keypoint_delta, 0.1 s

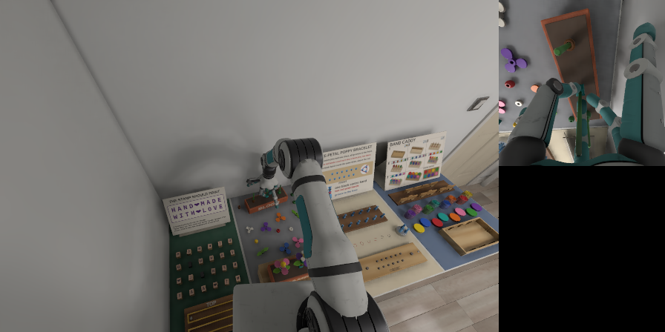R 95 916 667, 0 100 0, 69 0 72, 18, tips 0 -17 146, 104 -34 137, 9 13 146, -11 14 147, -98 -32 140. Base. Camera 1009, 0 73 69, 100 0 0

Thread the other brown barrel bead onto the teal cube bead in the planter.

R500500500495500495505500506t500497500i504499496m503503500r497503499l492498495 B500500500
